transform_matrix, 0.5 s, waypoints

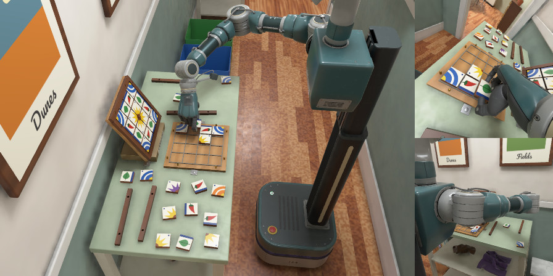R 501 39 41, -15 0 -99, -1 100 0, 25, tips 16 20 107, 17 74 107, 7 45 62, -10 43 56, -22 42 51. Base. Camera 349 1053 1105, 7 -66 -74, -99 -10 0
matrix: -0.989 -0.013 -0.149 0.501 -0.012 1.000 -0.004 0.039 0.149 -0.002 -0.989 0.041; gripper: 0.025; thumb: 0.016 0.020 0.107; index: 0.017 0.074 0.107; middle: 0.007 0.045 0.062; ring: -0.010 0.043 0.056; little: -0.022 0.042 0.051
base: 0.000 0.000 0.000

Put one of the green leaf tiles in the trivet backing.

matrix: -0.990 -0.014 -0.139 0.507 -0.014 1.000 -0.001 0.044 0.139 0.001 -0.990 0.034; gripper: 0.010; thumb: 0.017 0.030 0.104; index: 0.018 0.064 0.104; ring: -0.011 0.043 0.055
